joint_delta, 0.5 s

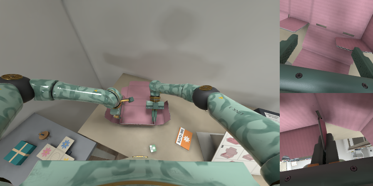R joints 69 7 -108 47 157 -115 77, 362 -91 50, -74 3 -67, -3 -100 0, 2. L joints 80 34 -110 114 73 -81 23, 413 129 98, 27 -1 -96, -96 3 -27, 105. Torso joints 404. Base. Head 0 52. Camera 119 0 634, 62 0 -79, 1 -100 0

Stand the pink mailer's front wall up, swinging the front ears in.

R512542597567274599497540 L493493503468492519476501
